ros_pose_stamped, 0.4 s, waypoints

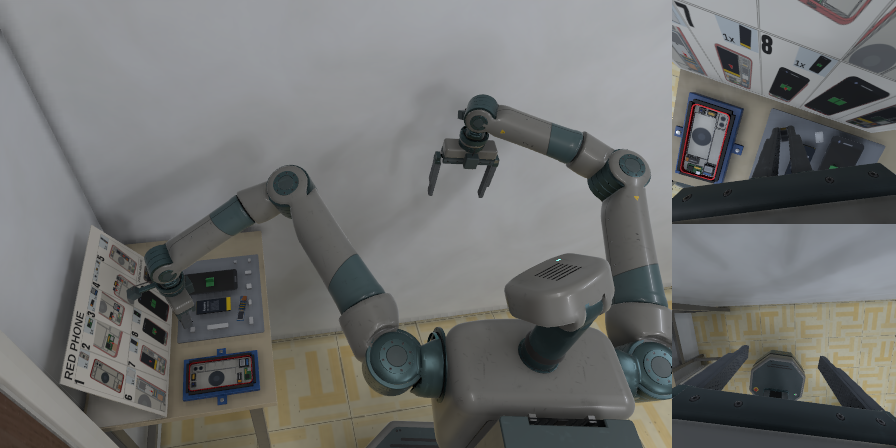R 618 23 289, 0 0 -100, 0 -100 0, 128. L 319 745 56, 0 0 -100, 79 62 0, 15. Base. Camera -321 378 1225, 65 -2 -76, 2 -100 4
right_pose: {position: {x: 0.6182, y: 0.0229, z: 0.2893}, orientation: {x: 1.000, y: 0.000, z: -0.001, w: 0.001}}
right_gripper: {position: 0.1280}
left_pose: {position: {x: 0.3187, y: 0.7452, z: 0.0563}, orientation: {x: -0.439, y: -0.899, z: -0.002, w: 0.000}}
left_gripper: {position: 0.0151}
base: {forward: 0.0000, left: 0.0000, turn_left: 0.000}

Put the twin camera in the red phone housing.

right_pose: {position: {x: 0.6184, y: 0.0231, z: 0.2891}, orientation: {x: 1.000, y: 0.000, z: -0.001, w: 0.001}}
left_pose: {position: {x: 0.2835, y: 0.7279, z: 0.0564}, orientation: {x: -0.049, y: -0.999, z: -0.001, w: 0.001}}
left_gripper: {position: 0.0100}
base: {forward: 0.0000, left: 0.0001, turn_left: 0.000}
